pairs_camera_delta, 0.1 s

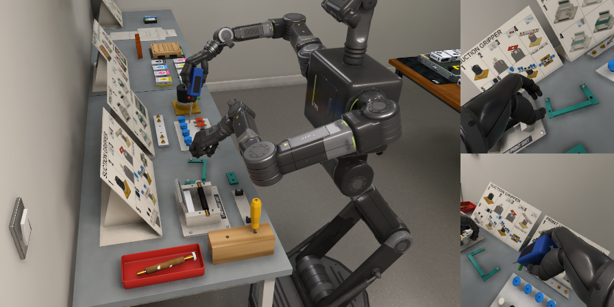R -141 -271 1635, -15 97 21, -87 -3 -49, 36, tips 16 20 124, 24 71 125, 7 71 125, -10 43 56, -22 42 51. L -96 1 1510, -15 73 66, 98 3 18, 26, tips 15 -26 124, 24 -67 125, 7 -67 125, -10 -40 66, -22 -39 60. Base. Camera 964, 2 -83 -55

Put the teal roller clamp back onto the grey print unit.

R: position x=+0 y=-1 z=+0 rotation rx=-0.1 ry=+0.0 rz=+0.0 grip=-15 thumb thumb_x=+4 thumb_y=+39 thumb_z=-14 index index_x=-3 index_y=-21 index_z=-6 middle middle_x=-1 middle_y=-19 middle_z=-8 ring ring_x=+0 ring_y=-1 ring_z=+0 little little_x=+1 little_y=+0 little_z=+0 | L: position x=-1 y=-9 z=+50 rotation rx=+1.6 ry=+4.7 rz=-2.6 thumb thumb_x=+0 thumb_y=+0 thumb_z=+0 index index_x=+0 index_y=+0 index_z=+0 middle middle_x=+0 middle_y=+0 middle_z=+0 ring ring_x=+0 ring_y=+0 ring_z=+0 little little_x=+0 little_y=+0 little_z=+0
